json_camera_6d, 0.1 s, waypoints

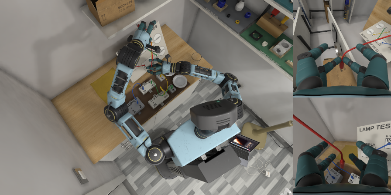R 20 -198 1079, -98 -9 20, 20 -69 69, 66, tips 19 -41 131, 19 41 131, -19 25 131, -19 -25 131. L 6 -302 757, 32 -71 63, -20 60 77, 66, tips 19 41 131, 19 -41 131, -19 -9 127, -19 9 127. Base. Camera 1260, 0 -35 -94
{"right": {"position": [0.020, -0.198, 1.079], "rotation": [-0.074, -0.715, -0.695, 0.201, -0.693, 0.692], "gripper": 0.066, "thumb": [0.019, -0.041, 0.131], "index": [0.019, 0.041, 0.131], "middle": [-0.019, 0.025, 0.131], "ring": [-0.019, -0.025, 0.131]}, "left": {"position": [0.006, -0.302, 0.757], "rotation": [0.927, 0.371, -0.055, -0.196, 0.604, 0.772], "gripper": 0.066, "thumb": [0.019, 0.041, 0.131], "index": [0.019, -0.041, 0.131], "middle": [-0.019, -0.009, 0.127], "ring": [-0.019, 0.009, 0.127]}, "base": [0.000, 0.000, 0.000]}

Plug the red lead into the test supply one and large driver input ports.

{"right": {"position": [0.020, -0.198, 1.079], "rotation": [-0.075, -0.715, -0.695, 0.201, -0.693, 0.692], "gripper": 0.066, "thumb": [0.019, -0.041, 0.131], "index": [0.019, 0.042, 0.131], "middle": [-0.019, 0.026, 0.132], "ring": [-0.019, -0.025, 0.131]}, "left": {"position": [0.006, -0.301, 0.757], "rotation": [0.927, 0.371, -0.054, -0.196, 0.604, 0.772], "gripper": 0.066, "thumb": [0.019, 0.041, 0.130], "index": [0.019, -0.041, 0.131], "middle": [-0.019, 0.004, 0.119], "ring": [-0.019, -0.005, 0.120]}, "base": [0.000, 0.000, 0.000]}
